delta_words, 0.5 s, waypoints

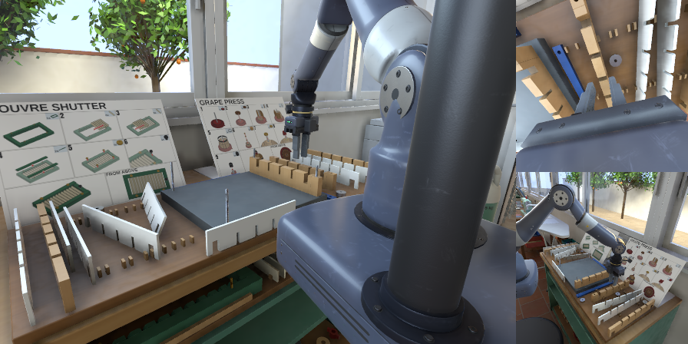R 140 215 908, 0 100 -1, 76 0 65, 28. Base. Camera 317, 0 29 96, 100 -2 0

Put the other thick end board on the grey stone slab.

R right 1 down 48 tipaway 1 B500500500
